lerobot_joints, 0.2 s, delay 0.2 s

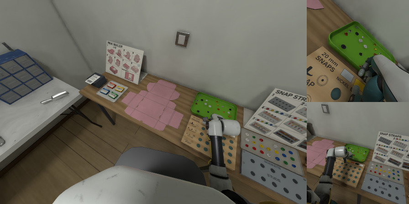R joints -2 12 108 4 -70 16, 436 -304 838, 0 1 -100, 98 -19 0, 13, tips 18 27 107, 17 67 108, 6 44 74, -10 40 66, -21 39 60. Torso joints 404. Base. Camera 68 11 1498, 58 12 -80, 20 -98 0
{"j1.pos": -1.9, "j2.pos": 12.3, "j3.pos": 108.3, "j4.pos": 3.5, "j5.pos": -69.6, "j6.pos": 15.5, "grip.pos": 14, "thumb_x.pos": 17.6, "thumb_y.pos": 26.9, "thumb_z.pos": 106.7, "index_x.pos": 17.2, "index_y.pos": 66.9, "index_z.pos": 107.7, "middle_x.pos": 6.3, "middle_y.pos": 43.7, "middle_z.pos": 73.7, "ring_x.pos": -9.8, "ring_y.pos": 40.1, "ring_z.pos": 66.1, "little_x.pos": -21.3, "little_y.pos": 38.8, "little_z.pos": 59.8, "t1.pos": 403.8, "forward.pos": 0.0, "left.pos": 0.0, "turn_left.pos": 0.0}

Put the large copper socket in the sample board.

{"j1.pos": 13.2, "j2.pos": 12.5, "j3.pos": 88.6, "j4.pos": -2.7, "j5.pos": -67.2, "j6.pos": 24.9, "grip.pos": 14, "thumb_x.pos": 17.6, "thumb_y.pos": 26.9, "thumb_z.pos": 106.7, "index_x.pos": 17.3, "index_y.pos": 67.5, "index_z.pos": 107.8, "middle_x.pos": 6.3, "middle_y.pos": 43.9, "middle_z.pos": 73.7, "ring_x.pos": -9.8, "ring_y.pos": 40.1, "ring_z.pos": 65.6, "little_x.pos": -21.1, "little_y.pos": 38.8, "little_z.pos": 59.9, "t1.pos": 403.8, "forward.pos": 0.0, "left.pos": -0.1, "turn_left.pos": 0.0}
